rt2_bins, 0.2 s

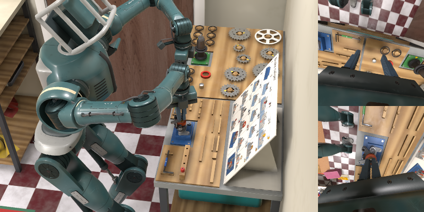R 401 -6 88, 1 1 -100, 92 40 1, 7. L 376 232 113, 0 -1 -100, 1 100 -1, 61. Base. Camera 630 -1411 1428, -16 73 -67, 98 17 -5

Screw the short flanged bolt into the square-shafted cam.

0 128 128 132 128 128 101 255 128 128 128 128 128 128 114 128 128 128
